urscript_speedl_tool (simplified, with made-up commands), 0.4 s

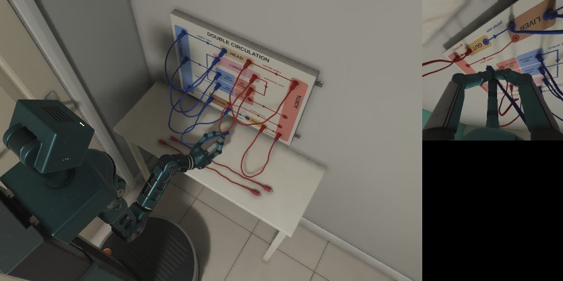R 20 1119 659, 73 -14 67, -43 -86 29, 5, tips 0 -9 150, 10 6 151, -10 6 151. Base. Camera 1262, -2 87 50, 100 2 0

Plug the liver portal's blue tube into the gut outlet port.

speedl(in_tool([-0.016, 0.025, 0.027, -0.57, 0.06, -0.82]), a=5)
rq_move(255)
set_thumb([0.000, 0.000, 0.000])
set_index([0.000, 0.000, 0.000])
set_middle([0.000, 0.000, 0.000])
set_base([0.000, 0.000, 0.000])
